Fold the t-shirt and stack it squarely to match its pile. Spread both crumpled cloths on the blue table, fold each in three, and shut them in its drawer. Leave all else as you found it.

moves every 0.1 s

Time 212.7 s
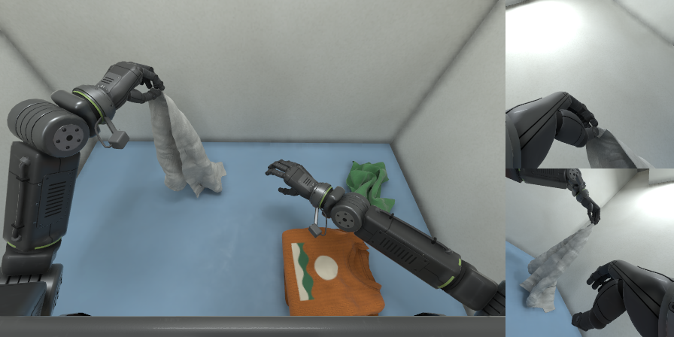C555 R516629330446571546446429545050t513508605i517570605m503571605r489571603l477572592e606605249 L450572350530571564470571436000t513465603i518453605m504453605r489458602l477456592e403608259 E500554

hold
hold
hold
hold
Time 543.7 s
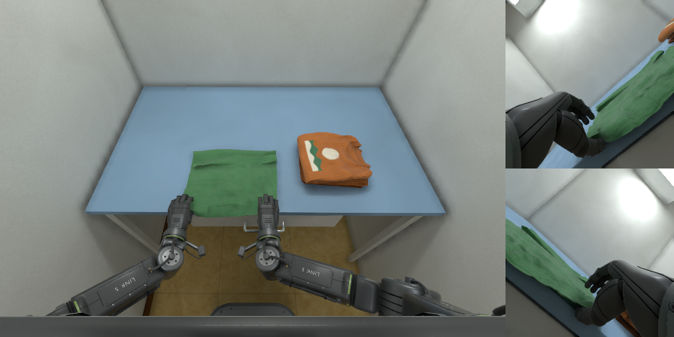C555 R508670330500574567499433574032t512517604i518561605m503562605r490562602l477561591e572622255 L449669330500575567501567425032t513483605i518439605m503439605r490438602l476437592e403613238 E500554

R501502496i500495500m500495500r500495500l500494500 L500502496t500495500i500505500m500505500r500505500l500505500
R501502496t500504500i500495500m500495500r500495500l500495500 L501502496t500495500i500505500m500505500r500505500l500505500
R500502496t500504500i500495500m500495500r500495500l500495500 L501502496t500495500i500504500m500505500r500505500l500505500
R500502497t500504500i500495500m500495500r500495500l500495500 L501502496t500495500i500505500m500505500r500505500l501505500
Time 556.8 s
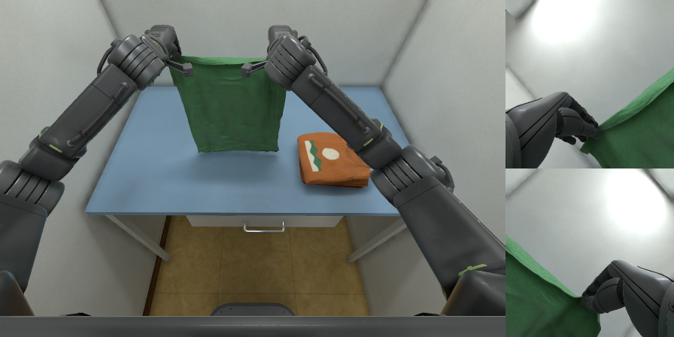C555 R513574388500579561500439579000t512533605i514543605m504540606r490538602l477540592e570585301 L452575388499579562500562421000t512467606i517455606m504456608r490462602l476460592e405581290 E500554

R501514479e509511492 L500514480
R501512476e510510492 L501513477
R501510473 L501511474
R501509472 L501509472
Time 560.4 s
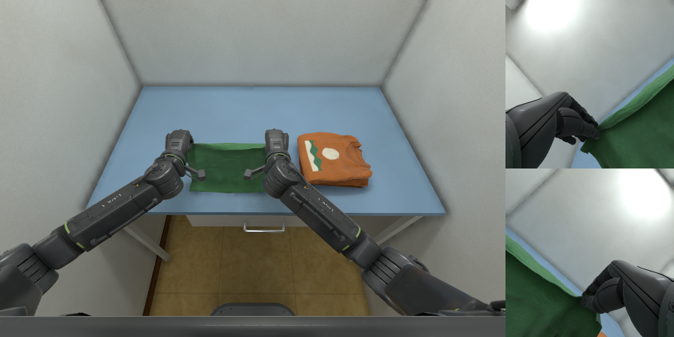C555 R513629364500579561499439579000t512533605i514543605m504540606r490538602l477540592e569618267 L452629364499579561500561421000t512467606i517455606m504456608r490462602l476460592e400603264 E500554

R501506510 L500505511e506500509
R501504508 L501503508
L501502505
hold
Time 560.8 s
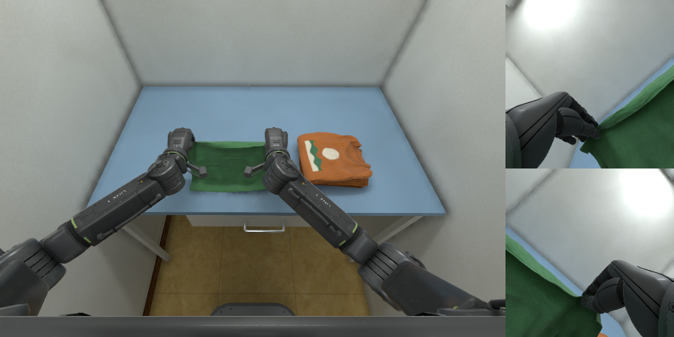C555 R513631368500579561500439579000t512533605i514543605m504540606r490538602l477540592e567618269 L452631368499579561500561421000t512467606i517455606m504456608r490462602l476460592e402604266 E500554

hold
hold
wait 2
R501498501 L500497500
R501497502 L500496502
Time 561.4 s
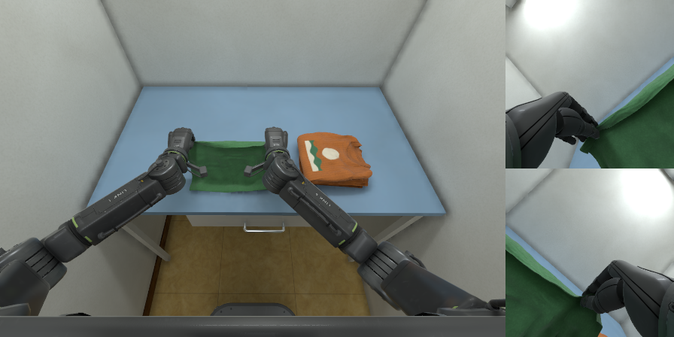C555 R513631368500579561499439579000t512533605i514543605m504540606r490538602l477540592e567618269 L452631368499579561500561421000t512467606i517455606m504456608r490462602l476460592e402604266 E500554

R501494505 L501493505
R500492507 L501491508
R500490510 L501490510
R500489511 L501489511
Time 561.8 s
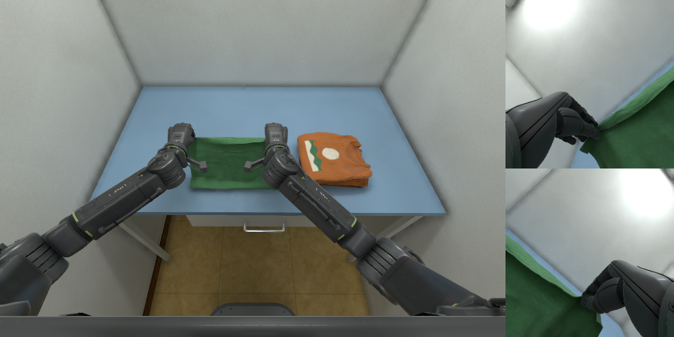C555 R513628371500579561500439579000t512533605i514543605m504540606r490538602l477540592e567617271 L452629371499579561500561421000t512467606i517455606m504456608r490462602l476460592e402603268 E500554

R501489512501500500500 L501488511
R501489511 L501488511
R501488512 L501487511
R501488511 L501487511
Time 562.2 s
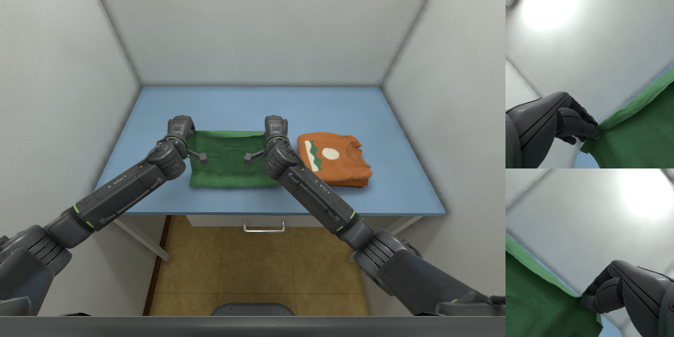C555 R513625375500579561499439579000t512533605i514543605m504540606r490538602l477540592e566615274 L452625375499579561500561421000t512467606i517455606m504456608r490462602l476460592e403602271 E500554

R501489511 L501488511
R501489510e499492512 L500489510
R501491508e499493510 L500491508
R501493506e499494508 L500492506
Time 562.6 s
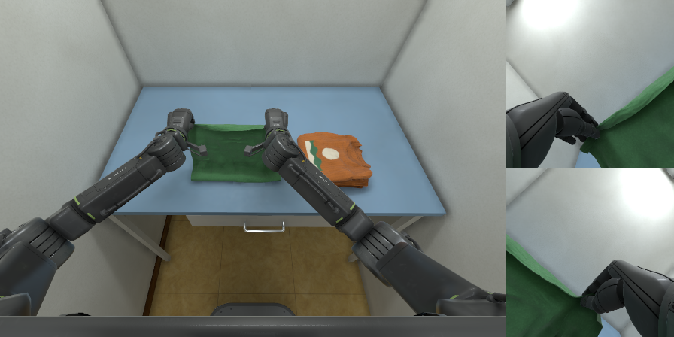C555 R513622378500579562499438579000t512533605i514543605m504540606r490538602l477540592e565613278 L452622378499579561500561421000t512467606i517455606m504456608r490462602l476460592e404600274 E500554

Re499497505
hold
hold
hold
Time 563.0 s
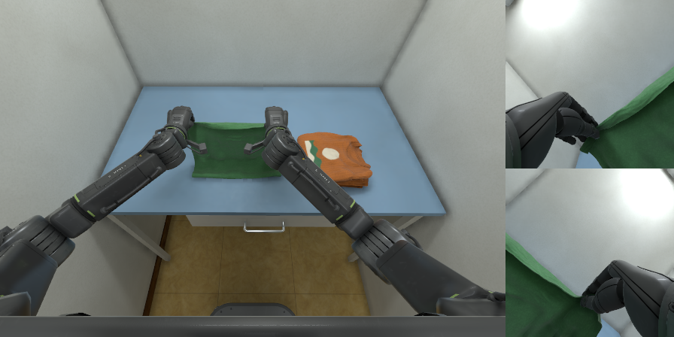C555 R513621379500579562499438579000t512533605i514543605m504540606r490538602l477540592e565612279 L452621379499579561500561421000t512467606i517455606m504456608r490462602l476460592e404600275 E500554

hold
hold
L501499499
hold
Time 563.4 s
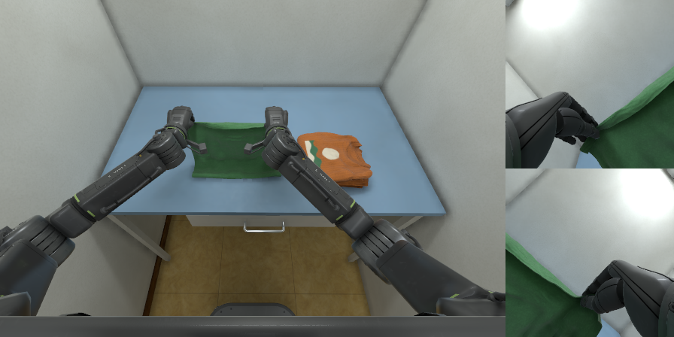C555 R513621379500579562499438579000t512533605i514543605m504540606r490538602l477540592e565613279 L452621379499579561500561421000t512467606i517455606m504456608r490462602l476460592e404600275 E500554

hold
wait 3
R500497499 L500497499500500499500
R500495499 L500495499
R500492499 L500492499
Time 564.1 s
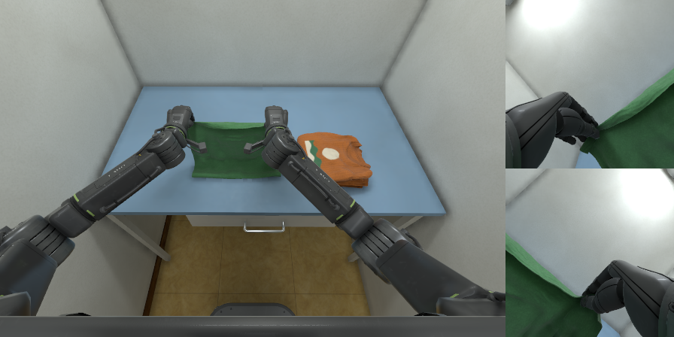C555 R513621379500579562499438579000t512533605i514543605m504540606r490538602l477540592e565612279 L452621379500579561501561421000t512467606i517455606m504456608r490462602l476460592e404599275 E500554

R501490498 L501490498
R501489498 L501488498
R501489498 L501488498
R501490498 L501489498
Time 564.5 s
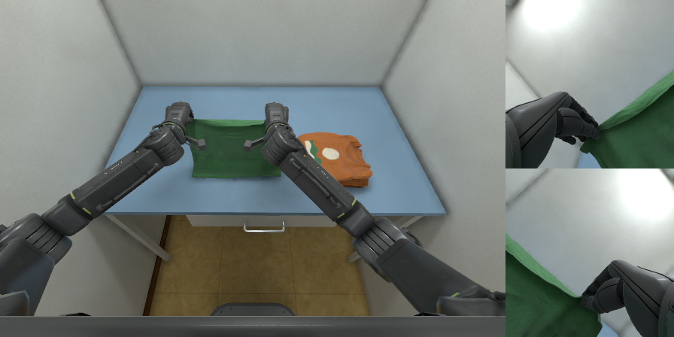C555 R513618379500579562499438579000t512533605i514543605m504540606r490538602l477540592e565612279 L452618379500579561501561421000t512467606i517455606m504456608r490462602l476460592e403598275 E500554

R501491498 L501492499
L501494499
R501497499
hold
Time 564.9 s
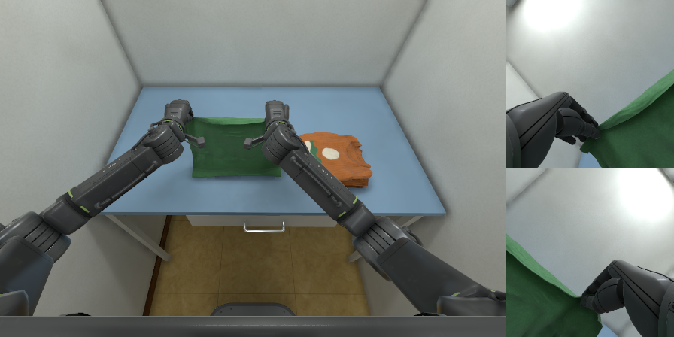C555 R513616379500579562499438579000t512533605i514543605m504540606r490538602l477540592e566612280 L452616379500579561501561421000t512467606i517455606m504456608r490462602l476460592e403598276 E500554

hold
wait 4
R501497499 L500497498
R501495499 L500495498
R501491499 L500492499e498495503
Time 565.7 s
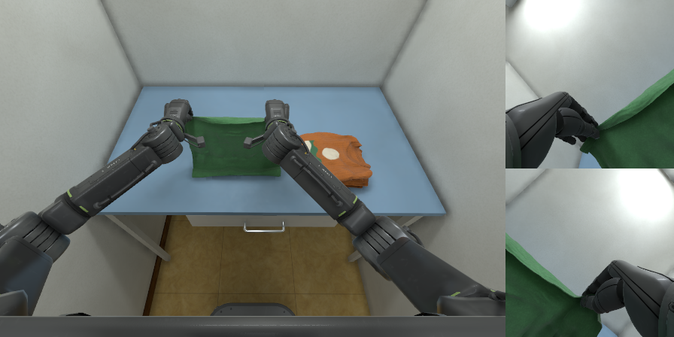C555 R513615379500579561499439579000t512533605i514543605m504540606r490538602l477540592e565611280 L452615379500579561501561421000t512467606i517455606m504456608r490462602l476460592e403597275 E500554

R501489499 L501489499501500500500e498494504
R501488499 L501488499
R501488500 L501488499
R501490500500501501500 L500490499
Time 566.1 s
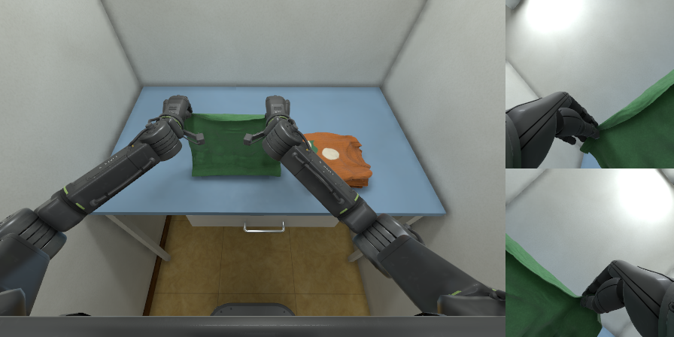C555 R513612379500579562500438579000t512533605i514543605m504540606r490538602l477540592e566611281 L452612379500578562501562422000t512467606i517455606m504456608r490462602l476460592e402596276 E500554

R500492501 L500492500
R500496501 L500495501
R500499503 L500499503
R501505505 L501504505
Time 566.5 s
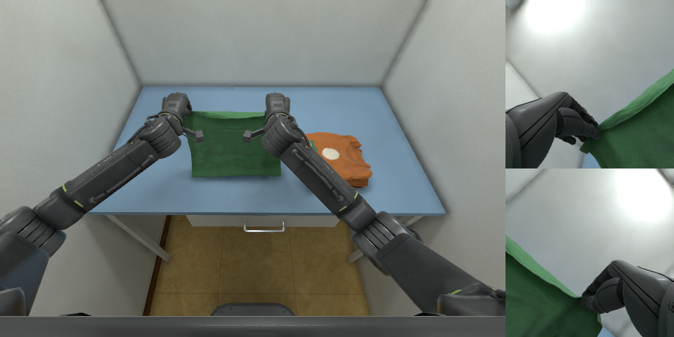C555 R513611380500579561501439579000t512533605i514543605m504540606r490538602l477540592e565610282 L452611380500578562501562422000t512467606i517455606m504456608r490462602l476460592e402595277 E500554

R501509508 L501509508
R501512509 L501512510
R501513510 L501513510
R501513509 L501513509
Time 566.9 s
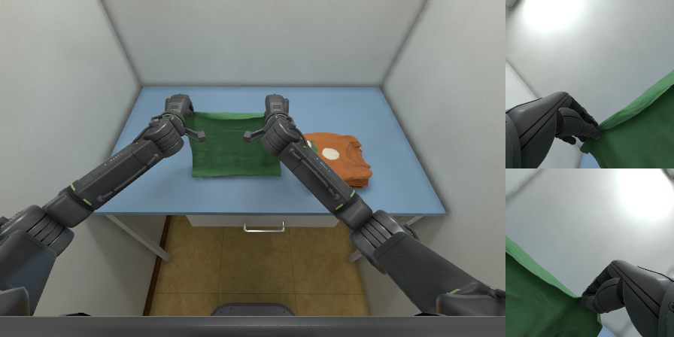C555 R513615383500579561501439579000t512533605i514543605m504540606r490538602l477540592e564610282 L452615383500579562501562421000t512467606i517455606m504456608r490462602l476460592e404596278 E500554

R501513509 L500513508
R501513508 L501513508
R500514508 L501514508
R500515507e496498504 L500515508
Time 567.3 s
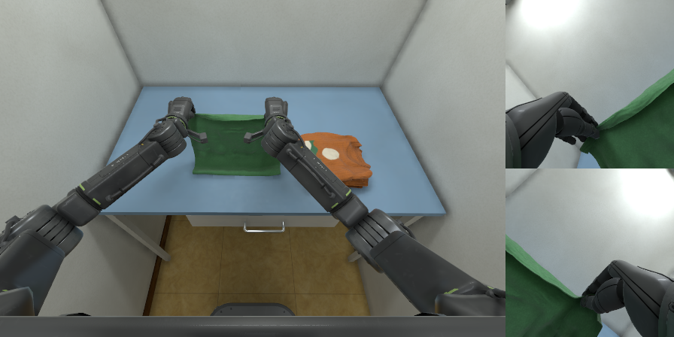C555 R513619386500579561501439579000t512533605i514543605m504540606r490538602l477540592e562610283 L452619386500578562501562422000t512467606i517455606m504456608r490462602l476460592e407598279 E500554

R500515507 L500515507
R501516507 L500515507
R501516506 L501515506
R501515505 L501514505
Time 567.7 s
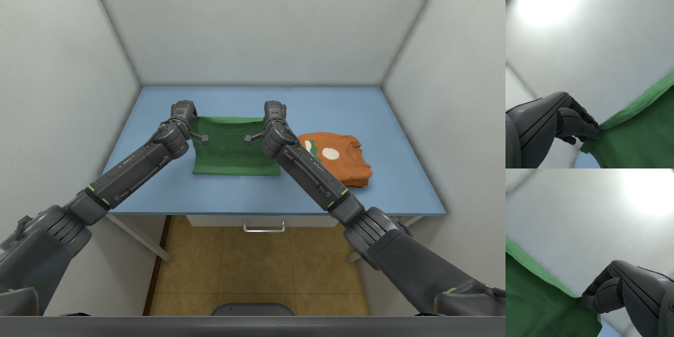C555 R513625389500579562500438579000t512533605i514543605m504540606r490538602l477540592e561609284 L452624389500578562501562422000t512467606i517455606m504456608r490462602l476460592e410600280 E500554

R501513504 L501513504
R501509503 L501510503
R500507502 L501508502
hold
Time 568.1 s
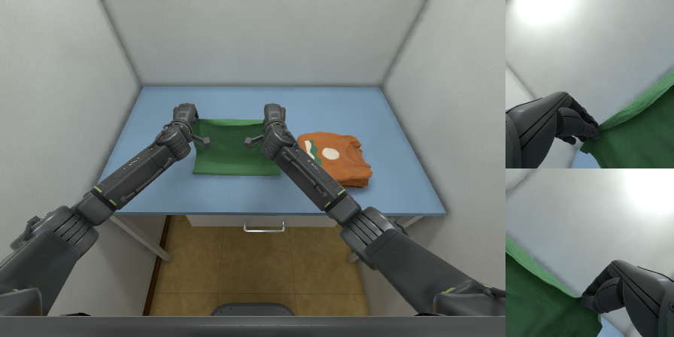C555 R513628390500579561501439579000t512533605i514543605m504540606r490538602l477540592e559609284 L452628390500578562501562422000t512467606i517455606m504456608r490462602l476460592e413601280 E500554

hold
hold
R501499499
hold
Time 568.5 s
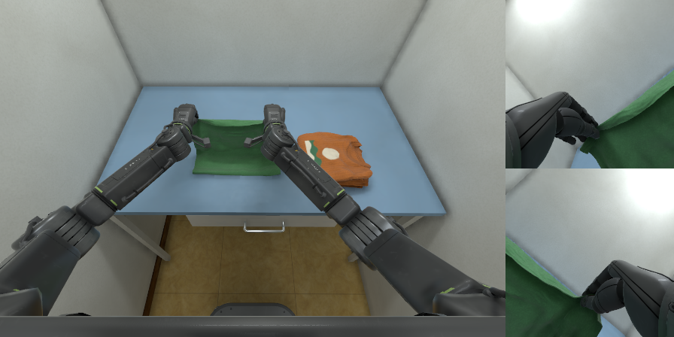C555 R513628390500579561501439579000t512533605i514543605m504540606r490538602l477540592e559609284 L452628390500578562501562422000t512467606i517455606m504456608r490462602l476460592e413601280 E500554

hold
hold
R501501500 L500500500
R501502501 L500502502e502497505
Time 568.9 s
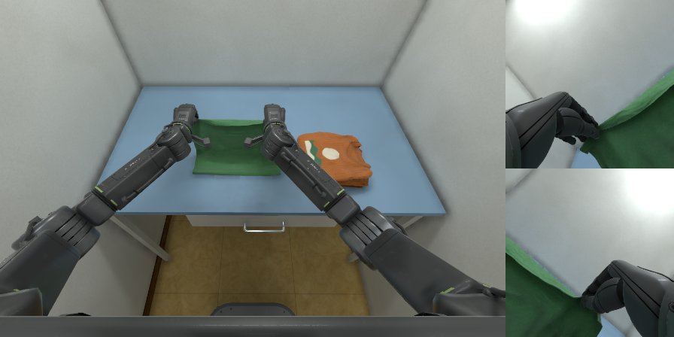C555 R513628390500579561501439579000t512533605i514543605m504540606r490538602l477540592e559609284 L452628390500578562501562422000t512467606i517455606m504456608r490462602l476460592e413601280 E500554

R501504503 L500504504
R501505504 L501505506499500500500
R501507506 L501507508
R501509507 L501508510
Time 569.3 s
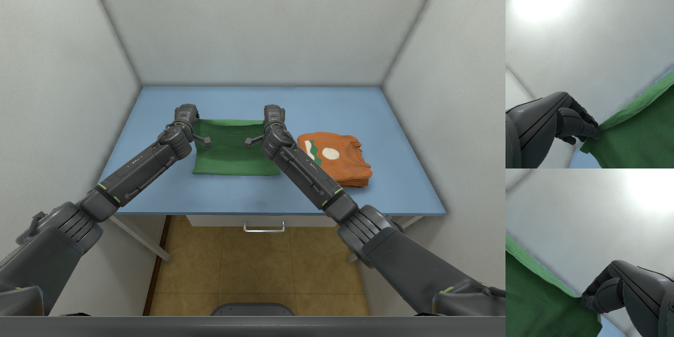C555 R513631392500579561501439579000t512533605i514543605m504540606r490538602l477540592e558609285 L452630393500579561501561421000t512467606i517455606m504456608r490462602l476460592e414601282 E500554

R501510508501499500500 L500511511499500501500
R501511508 L500512512
R501512508 L500513511498500500500
R501513507 L500513510
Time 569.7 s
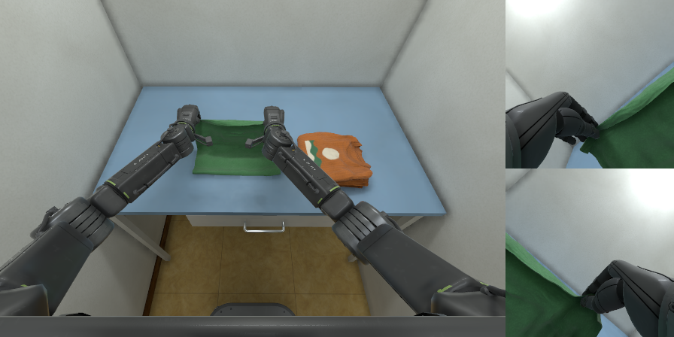C555 R513634395499578562500438578000t512533605i514543605m504540606r490538602l477540592e555608286 L452634396500580560500560420000t512467606i517455606m504456608r490462602l476460592e418601284 E500554

R500513506 L500512508
R501513505500500499500 L500513506499499501500
R501513503 L501513504498500501500
R501513502 L501513503497500501500
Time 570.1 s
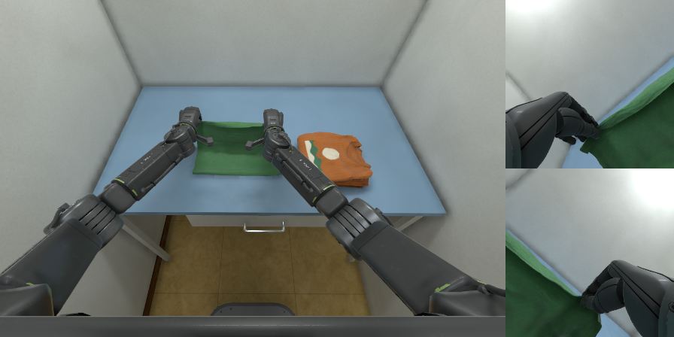C555 R513639397500578562499438578000t512533605i514543605m504540606r490538602l477540592e552607287 L452639399499581559500559419000t512467606i517455606m504456608r490462602l476460592e423601286 E500554

R501513501 L501513502496500500500
R501513500 L500512501495500500500
R500512499 L500512500494500500500
R500511498 L501510499494500500500
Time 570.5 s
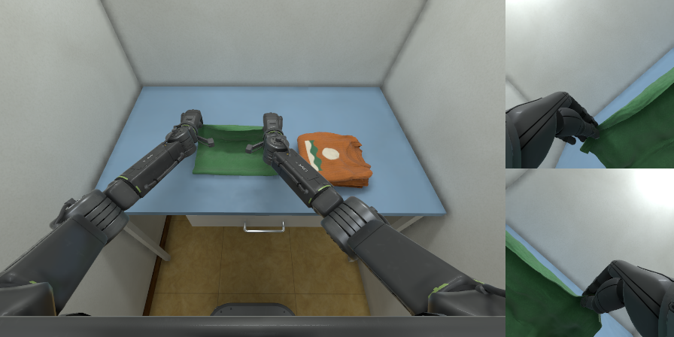C555 R513644398500578562499438578000t512533605i514543605m504540606r490538602l477540592e549606288 L452644400500584554500554416000t512467606i517455606m504456608r490462602l476460592e425600288 E500554

R501510495 L501509496493500500500
R501508491 L500507493491499500500
R501507486 L500505488490500500500
R501505483 L500505484490500500500
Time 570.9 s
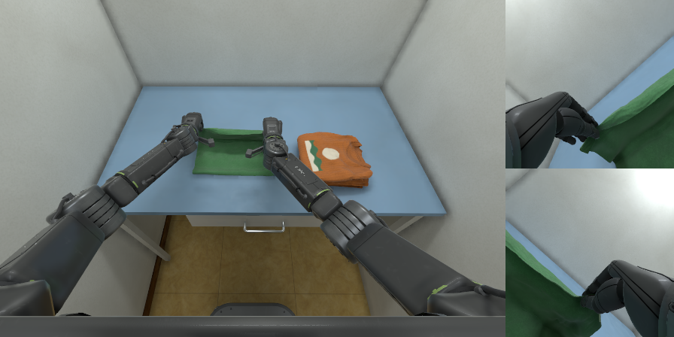C555 R513647395500578562499438578000t512533605i514543605m504540606r490538602l477540592e549607286 L452647397499589546501546411000t512467606i517455606m504456608r490462602l476460592e424598289 E500554

R501505480 L501505481490500500500
R501506479 L501506480490500500500
R501507480 L501506481490500500500
R501508482e508508490 L501507482490500500500e491492501
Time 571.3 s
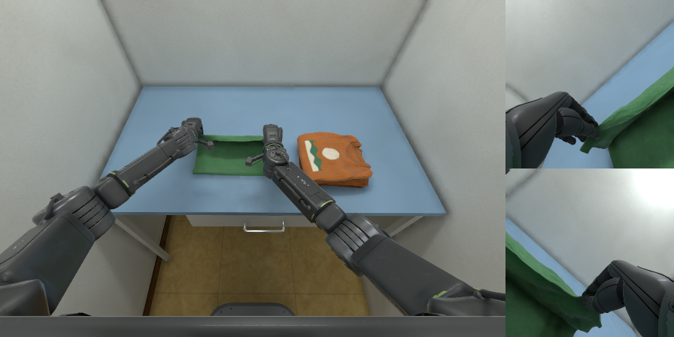C555 R513649390500578562499438578000t512533605i514543605m504540606r490538602l477540592e552612281 L452649392500593538501538407000t512467606i517455606m504456608r490462602l476460592e420597288 E500554

R501509483 L500508484490500500500
R501510483 L500509485490500500500
R501511484 L500511485490500500500
R501511485 L500511485491500500500
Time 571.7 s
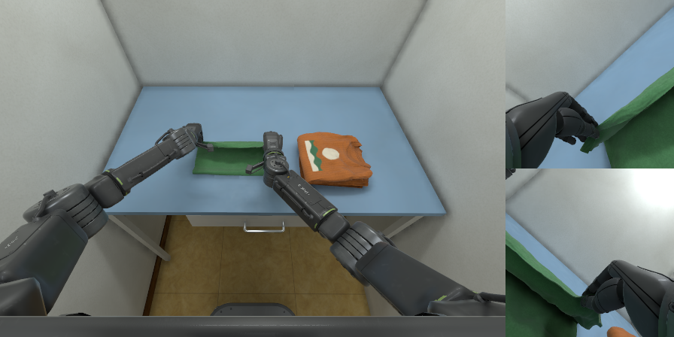C555 R513653384500578562499438578000t512533605i514543605m504540606r490538602l477540592e554614278 L452653386500597526501526403000t512467606i517455606m504456608r490462602l476460592e417595289 E500554

R501511486 L501510486491500500500
R501510487 L501510488492500500500
R501510489 L501508490493500500500
R501508491 L501508491495500500500
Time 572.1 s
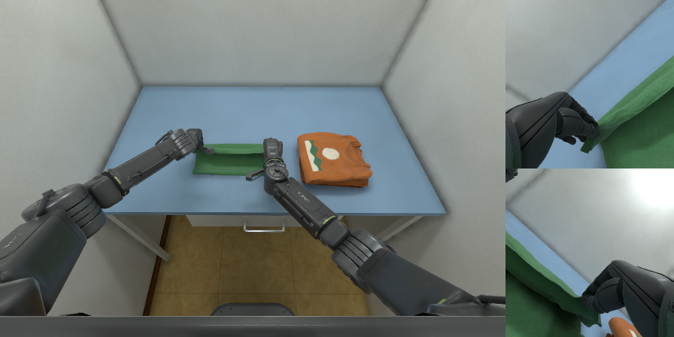C555 R513656381500578562499438578000t512533605i514543605m504540606r490538602l477540592e555616275 L452656383500598518501518402000t512467606i517455606m504456608r490462602l476460592e417595289 E500554

R500506492 L501506493496500500500
R500505494 L500505494497500500500
hold
R501501498
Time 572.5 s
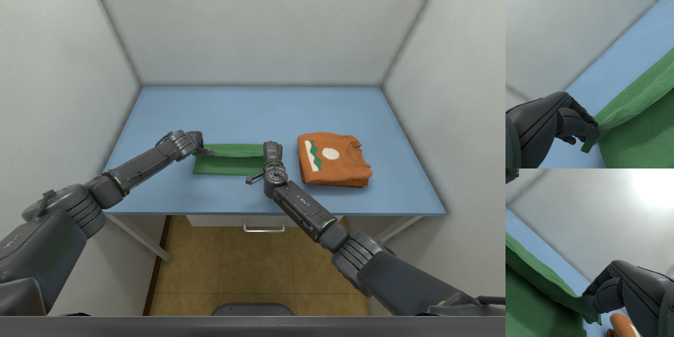C555 R513658379500578562499438578000t512533605i514543605m504540606r490538602l477540592e555617274 L452658381500599515501515401000t512467606i517455606m504456608r490462602l476460592e417595289 E500554

hold
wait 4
R500499497 L501500498499500500500
R500500496 L501500497498501500500
R500501494 L501502495497501500500
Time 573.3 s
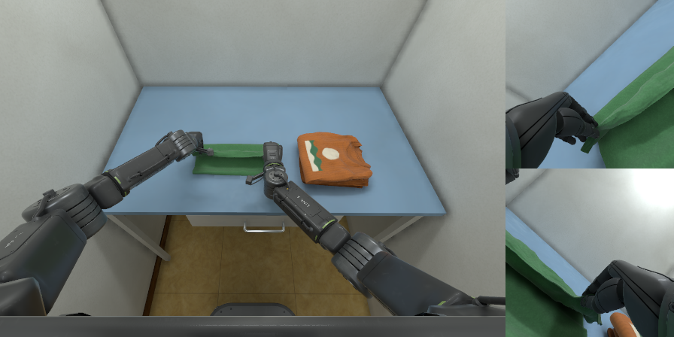C555 R513658379500579562499438579000t512533605i514543605m504540606r490538602l477540592e555617273 L452658381500599513501513401000t512467606i517455606m504456608r490462602l476460592e417595289 E500554

R501502492 L501502493496500500500
R500504490 L501504492495500500500
R500505488 L501505491494500500500
R500506488 L501506490493501500500
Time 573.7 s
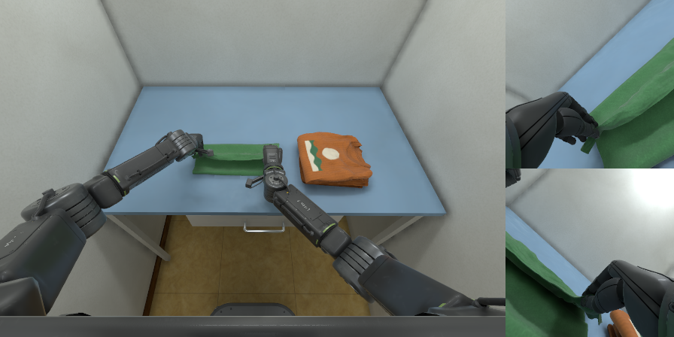C555 R513659376500579562499438579000t512533605i514543605m504540606r490538602l477540592e555618271 L452659379500600508501508400000t512467606i517455606m504456608r490462602l476460592e417595289 E500554

R501505488500500501500 L501507490493501500500
R501506489 L500507491493500500500
R501506489 L500507491492500500500
R501507490 L500507492492500500500
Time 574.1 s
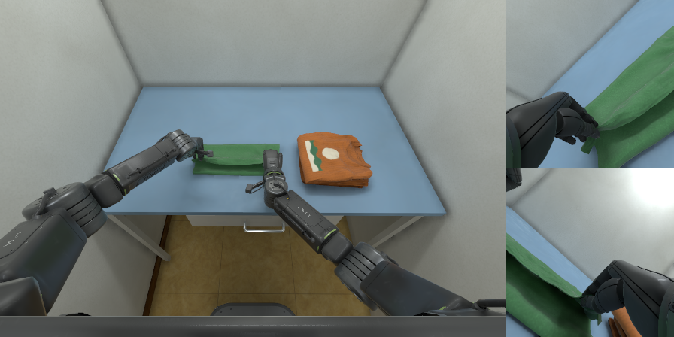C555 R513662373499579562500438579000t512533605i514543605m504540606r490538602l477540592e556619269 L452662376500600500500500400000t512467606i517455606m504456608r490462602l476460592e417595289 E500554

R501507490 L501507492492500500500
R501507490 L501508493492500500500
R500507491 L500508494492500501500
R500506494 L501508496492500500500
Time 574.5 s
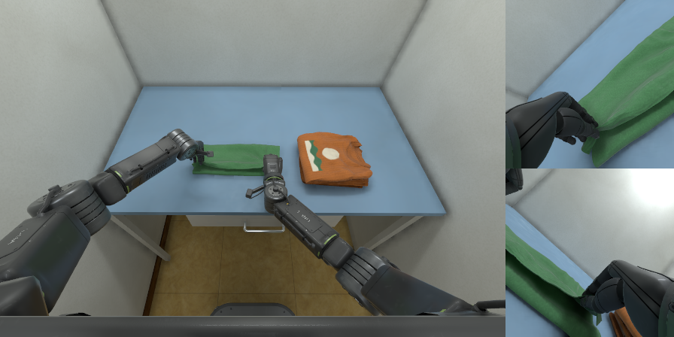C555 R513664370499579562500438579000t512533605i514543605m504540606r490538602l477540592e557620267 L452665374500600491500491400000t512467606i517455606m504456608r490462602l476460592e419594291 E500554

R500506496 L501508497493500500500
R501506497 L500507498494500500500
R501505498 L500506499
R501504498 L500505499497500501500
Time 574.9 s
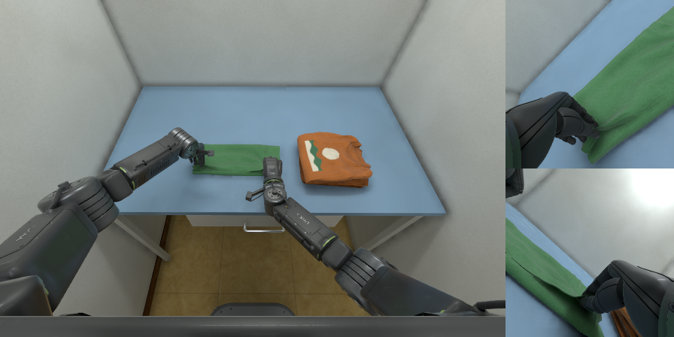C555 R513666369499579562500438579000t512533605i514543605m504540606r490538602l477540592e556621266 L452668373500599484500484401000t512467606i517455606m504456608r490462602l476460592e422594292 E500554

R500502499
L501502499
hold
hold
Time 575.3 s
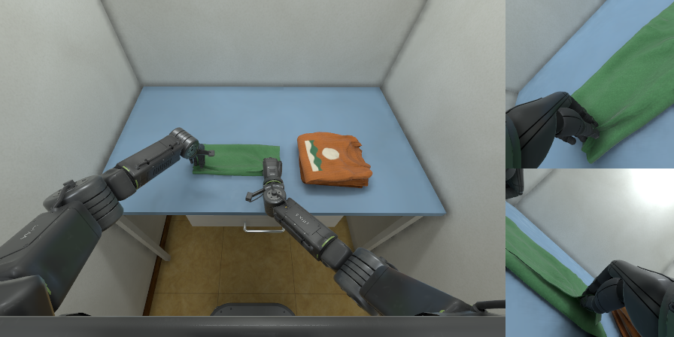C555 R513667369499579562500438579000t512533605i514543605m504540606r490538602l477540592e556620267 L452669373500598483500483402000t512467606i517455606m504456608r490462602l476460592e424594293 E500554

L500499499500500500500
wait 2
Rt502514494i502489496m500496497r500501500l500501500 L500499498t502480493i500511496m499508496r500498500l500498500
R501499498t502504498i503498499m499505499r499509501l498507501 L500499497501500500500t501494498i501500499m499498498r500494500l498491501
Rt501492500i502511501m499512500r499516500l499515501 L500499496t500513500i501489500m499487498r499481500l498480501
